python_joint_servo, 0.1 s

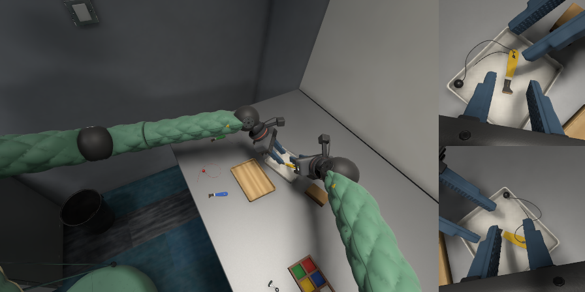R joints 59 76 -73 92 -71 35 -38, 826 -570 67, 58 45 -68, 62 -79 0, 27. L joints 59 -18 -61 51 -114 56 -34, 827 -514 49, 6 -72 -70, -100 -9 0, 37. Torso joints 664. Camera 326 -505 667, 56 28 -78, 44 -90 -1
right.servo_j([1.027, 1.321, -1.271, 1.610, -1.238, 0.614, -0.670])
right.gripper.move(0.027)
left.servo_j([1.035, -0.306, -1.062, 0.887, -1.984, 0.981, -0.587])
left.gripper.move(0.037)
torso.move(0.664)

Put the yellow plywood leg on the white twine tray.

right.servo_j([1.036, 1.376, -1.248, 1.653, -1.217, 0.645, -0.669])
right.gripper.move(0.034)
left.servo_j([1.044, -0.246, -1.061, 1.003, -1.985, 1.024, -0.526])
left.gripper.move(0.042)
